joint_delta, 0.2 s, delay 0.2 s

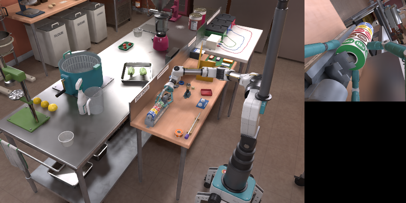R joints 70 39 -65 69 140 -66 -23, 679 -40 88, -2 96 -29, 87 16 47, 62, tips 0 -40 199, 27 16 199, -36 21 199. Torso joints 276. Base. Camera -4 1309 1318, 38 -68 -63, -87 -49 1

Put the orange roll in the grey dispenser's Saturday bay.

R500500500500500500500510t500497500i509505500m498500500 B500500500
